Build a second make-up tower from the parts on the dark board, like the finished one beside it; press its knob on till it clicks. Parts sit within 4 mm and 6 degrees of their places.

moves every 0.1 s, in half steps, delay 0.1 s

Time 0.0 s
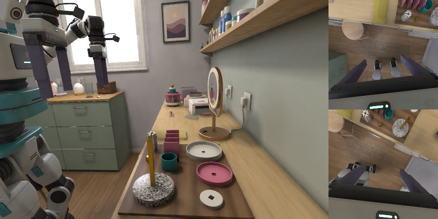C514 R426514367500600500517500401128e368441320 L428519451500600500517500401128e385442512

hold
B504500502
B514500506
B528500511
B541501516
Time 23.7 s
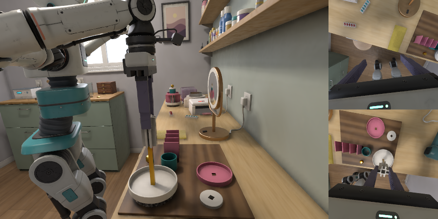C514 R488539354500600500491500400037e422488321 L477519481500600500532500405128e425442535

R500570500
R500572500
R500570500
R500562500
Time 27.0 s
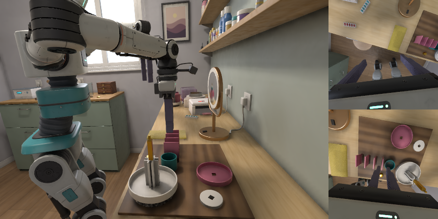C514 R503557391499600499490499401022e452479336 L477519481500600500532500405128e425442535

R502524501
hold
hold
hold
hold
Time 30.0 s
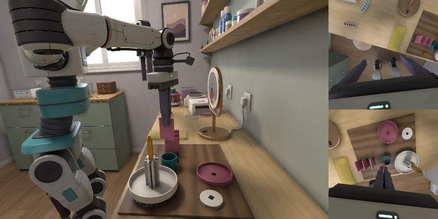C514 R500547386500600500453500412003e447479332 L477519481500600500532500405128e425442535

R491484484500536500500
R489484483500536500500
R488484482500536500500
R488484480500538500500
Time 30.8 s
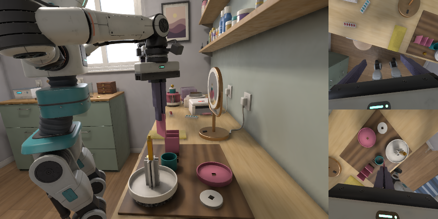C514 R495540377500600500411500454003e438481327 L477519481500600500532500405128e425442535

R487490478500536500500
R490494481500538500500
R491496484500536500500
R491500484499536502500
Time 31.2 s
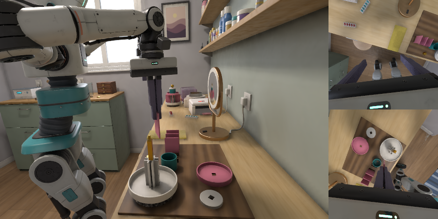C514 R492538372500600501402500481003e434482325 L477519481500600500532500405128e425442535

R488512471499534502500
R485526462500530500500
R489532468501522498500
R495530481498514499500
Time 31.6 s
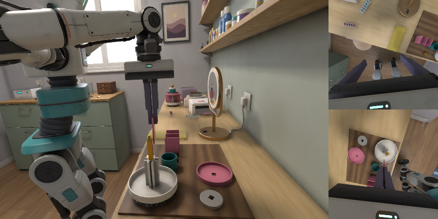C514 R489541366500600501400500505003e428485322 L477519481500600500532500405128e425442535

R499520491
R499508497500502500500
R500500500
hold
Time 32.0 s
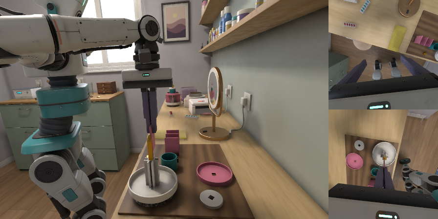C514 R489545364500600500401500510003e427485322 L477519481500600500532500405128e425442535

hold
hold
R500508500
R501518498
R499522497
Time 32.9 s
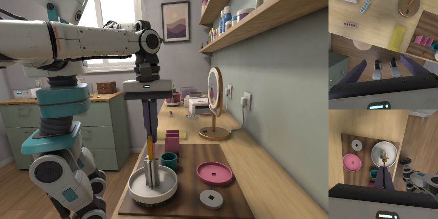C514 R489556364500600500401500510003e427485322 L477519481500600500532500405128e425442535

R500546500
R498534499
R499526497
R501522498
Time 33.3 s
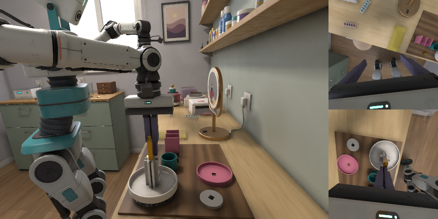C514 R489563364500600500401500510003e427485322 L477519481500600500532500405128e425442535

R502520501
R500514500
hold
hold
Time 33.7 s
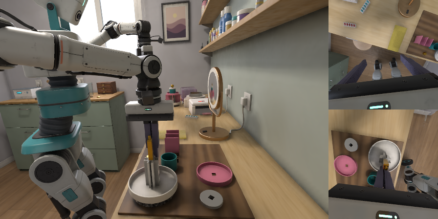C514 R489567363500600500401500510003e428485322 L477519481500600500532500405128e425442535

R500500500500500500513
hold
hold
hold
hold
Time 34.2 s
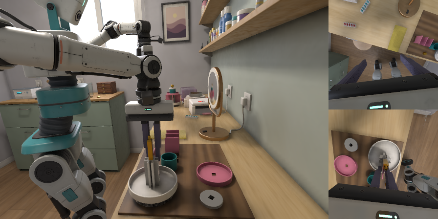C514 R489567363500600500401500510016e428485322 L477519481500600500532500405128e425442535

hold
hold
R499482502
R501466503500498500500
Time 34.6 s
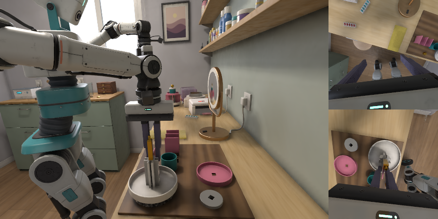C514 R489567363500600500401500510016e427485322 L477519481500600500532500405128e425442535

R503456508500488500500
R507458516502478501506
R510472523500470500500
R512490529500466500500
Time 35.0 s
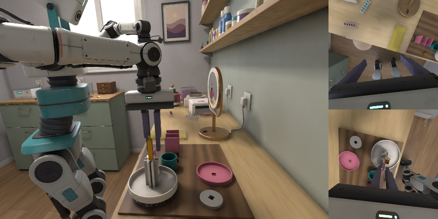C514 R490558365500600501400500501016e428485322 L477519481500600500532500405128e425442535

R511498532499464502500
R513500533499462502500
R515498534500462500500
R515498534501464498500
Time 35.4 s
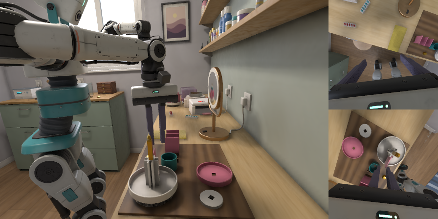C514 R493557373499600500405499470022e436484326 L477519481500600500532500405128e425442535

R513498533501464498500
R513498533500462500500
R513498533500462500500e532490517 Le500500500
R513498533500464500500
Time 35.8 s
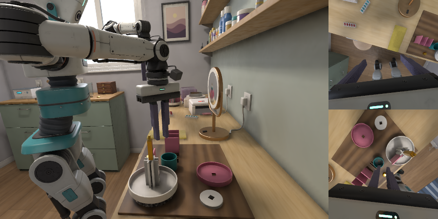C514 R495556380500600500415500447022e441483328 L477519481500600500532500405128e425442535

R515498534500464500500
R515500534500464500500
R515498534500464500500
R513498533500462500500
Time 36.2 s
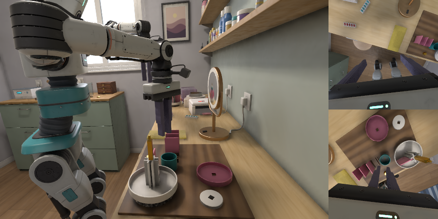C514 R498556387500600500433500426022e448482332 L477519481500600500532500405128e425442535

R513498533501462498500
R513498533501464498500
R512498529500464500500
R511500526500464500500
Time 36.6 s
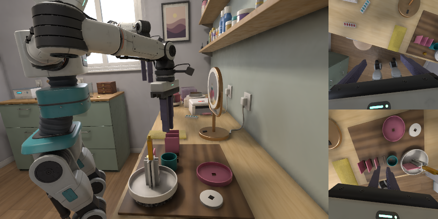C514 R502556395500600500460500408022e455481338 L477519481500600500532500405128e425442535

R510506523500466500500
R508514523500468500500e516496515
R508524518500476500500e514496514
R506530511500484500500
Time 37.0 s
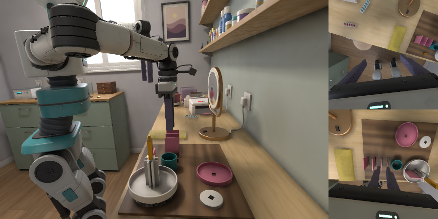C514 R504558400500600500485500401022e459480342 L477519481500600500532500405128e425442535

R502520505
hold
hold
hold
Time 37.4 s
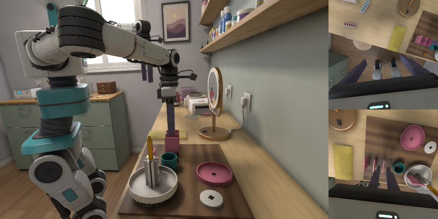C514 R504561401500600500490500401022e460481343 L477519481500600500532500405128e425442535

R500514500503500499500
R498528499
R498542499
R500548500
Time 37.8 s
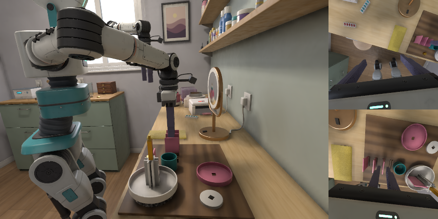C514 R504567401500600501490501401022e460483343 L477519481500600500532500405128e425442535

R500540500
R500526500
R500512500
hold
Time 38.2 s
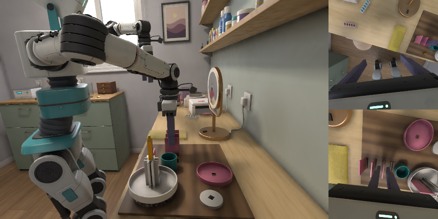C514 R504573401500600501490501401022e460485343 L477519481500600500532500405128e425442535

hold
R500500500500500500478
hold
hold
hold
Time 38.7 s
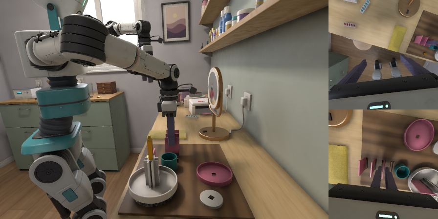C514 R504573401500600501490501401003e460485343 L477519481500600500532500405128e425442535

hold
hold
R500484500
R500464500500500500504
R498438495
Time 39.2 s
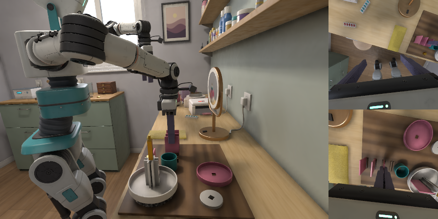C514 R504571401500600501490501401003e460484343 L477519481500600500532500405128e425442535

R495418485
R492414471500504500500
R489426461499510502500
R489450463499522502500
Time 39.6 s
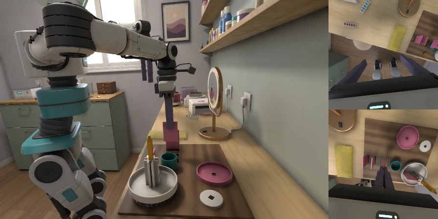C514 R503552396501600501486501401003e454480337 L477519481500600500532500405128e425442535

R491468468499532502500
R489474461498534499500
R487472452500536500500
R483468444500536500500
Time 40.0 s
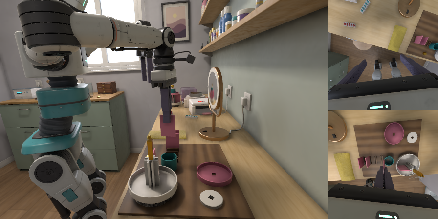C514 R500545387501600501461501408003e447480332 L477519481500600500532500405128e425442535

R482466441499536502500
R482466441499536502500
R483466440499536502500
R483466440498536499500
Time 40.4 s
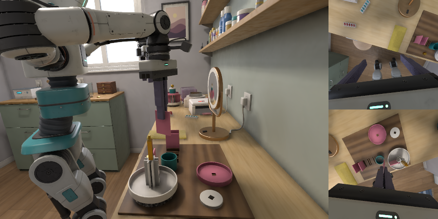C514 R496537374500600501437501422003e438482327 L477519481500600500532500405128e425442535

R485466440498536499500
R483466440499534502500
R483466440499534502500
R483466440500536500500
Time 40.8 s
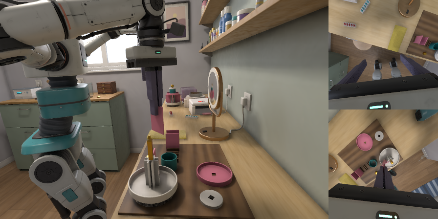C514 R492530360500600500419500442003e430484323 L477519481500600500532500405128e425442535

R483468440500536500500
R484474447497536501500
R487482456497536501500
R489492463500534500500
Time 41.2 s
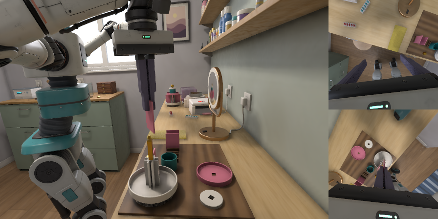C514 R489524348500600500406500467003e425485321 L477519481500600500532500405128e425442535

R490506466500534500500
R491534473499534502500e478516496 Le502500501
R494560483500534500500
R499574497498532499500
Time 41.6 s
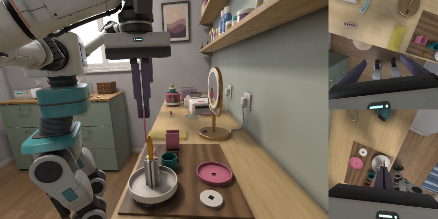C514 R487531342500600500400500493003e420488320 L477519481500600500532500405128e425442535

R500578506500528500500
R500562511501520498500
R500542506501514498500
R500520504
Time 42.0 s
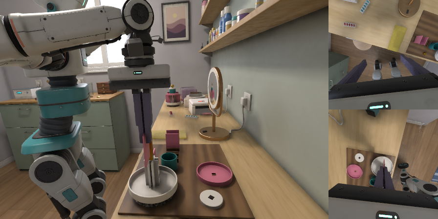C514 R487544344500600500400500510003e417489320 L477519481500600500532500405128e425442535

R499504502500502500500
R500498500
hold
R500502500
R500508500
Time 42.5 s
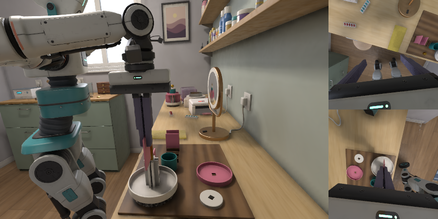C514 R487545344500600500401500511003e417489319 L477519481500600500532500405128e425442535

R500516500
R501520498502500501500
R500526500
R499542502e497508501
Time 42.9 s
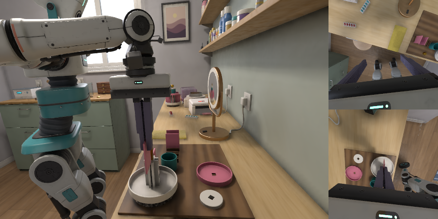C514 R487549344500600500401500510003e416488319 L477519481500600500532500405128e425442535

R499556502
R502554501
R499546502
R499534502
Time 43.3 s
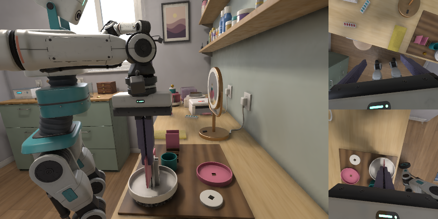C514 R487560344500600500401499510003e416489319 L477519481500600500532500405128e425442535

R500526500
R500524500
R500520500
R500512500
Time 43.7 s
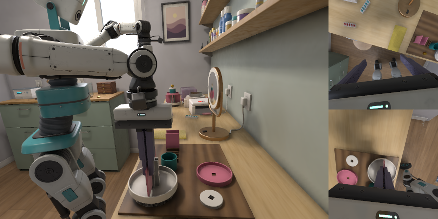C514 R487566344500600500401500510003e417488320 L477519481500600500532500405128e425442535

hold
R500500500
hold
R500500500500500500513
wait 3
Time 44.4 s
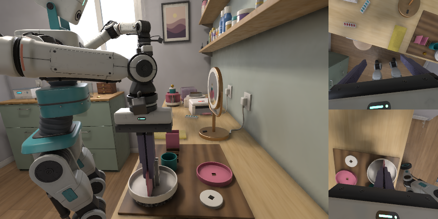C514 R487567344500600500401500510003e417488320 L477519481500600500532500405128e425442535

hold
hold
hold
hold
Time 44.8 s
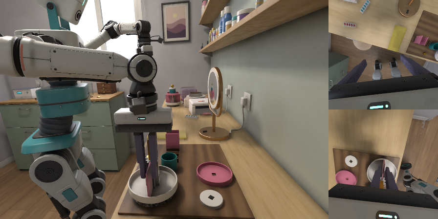C514 R487567344500600500401500510016e417488320 L477519481500600500532500405128e425442535

hold
R500482500
R500462500500502500500
R500434500500512500500
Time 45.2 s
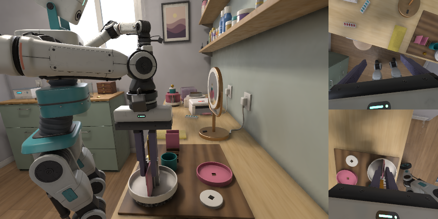C514 R487563344500600500401500511016e416489319 L477519481500600500532500405128e425442535

R501410503500524500500e502506501
R503402510500532500500e510506502
R505410519499536502500
R510434534499538502500
